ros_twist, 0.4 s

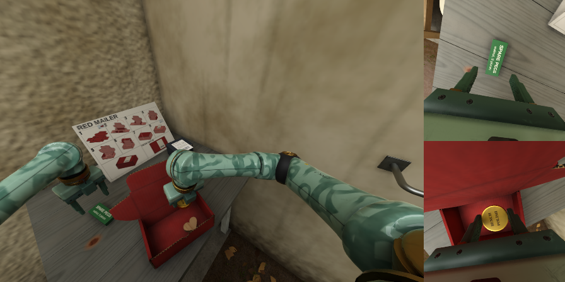R 471 -78 116, 28 6 -96, 16 -99 -2, 54. L 610 208 102, 4 5 -100, 63 -77 -2, 71. Base. Head -26 34. Camera 161 -39 556, 75 -36 -56, -43 -90 0

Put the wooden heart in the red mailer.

right_twist: {linear: {x: 0.000, y: 0.000, z: 0.000}, angular: {x: 0.00, y: 0.00, z: 0.00}}
right_gripper: {position: 0.044}
left_twist: {linear: {x: 0.005, y: 0.000, z: -0.027}, angular: {x: 0.00, y: 0.00, z: 0.00}}
left_gripper: {position: 0.071}
cmd_vel: {linear: {x: 0.000, y: 0.000}, angular: {z: 0.000}}
head: {pan: 0.00, tilt: 0.00}
